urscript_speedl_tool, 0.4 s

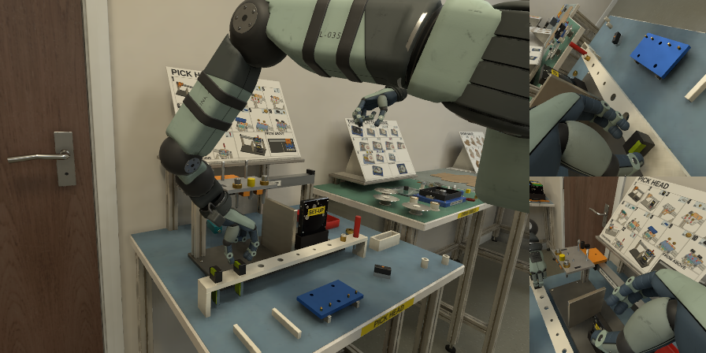R 283 10 830, -24 82 -52, -91 0 41, 29, tips 12 18 105, 20 60 105, 5 61 105, -8 34 55. L -36 300 588, 0 100 0, -81 0 -59, 27, tips 13 -20 104, 20 -59 105, 6 -59 106, -9 -34 55. Base. Camera 401, 1 21 98, 100 -5 0

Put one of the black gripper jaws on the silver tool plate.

speedl(in_tool([0.000, 0.001, 0.000, 0.00, 0.00, 0.00]), a=5) # right
rq_move(162) # right
set_thumb([0.000, 0.000, 0.000]) # right
set_index([0.000, 0.000, 0.000]) # right
set_middle([0.000, 0.000, 0.000]) # right
set_ring([0.000, 0.000, 0.000]) # right
speedl(in_tool([0.000, 0.000, 0.039, 0.00, 0.01, -0.03]), a=5) # left
rq_move(168) # left
set_thumb([0.000, 0.000, 0.000]) # left
set_index([0.000, 0.000, 0.000]) # left
set_middle([0.000, 0.000, 0.000]) # left
set_ring([0.000, 0.000, 0.000]) # left
set_base([0.000, 0.000, 0.000])
